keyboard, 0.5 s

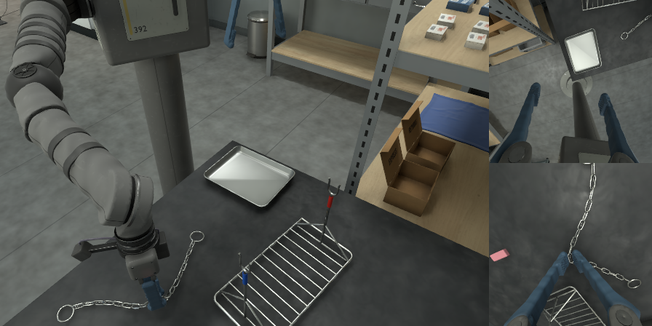R -175 653 348, 4 99 -11, -34 12 93, 9. L 25 339 842, 0 100 0, -90 0 -44, 124. Camera 704, 0 66 75, 100 1 0

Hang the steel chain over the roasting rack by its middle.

R> d2 r104 k3 q3 l1 x8
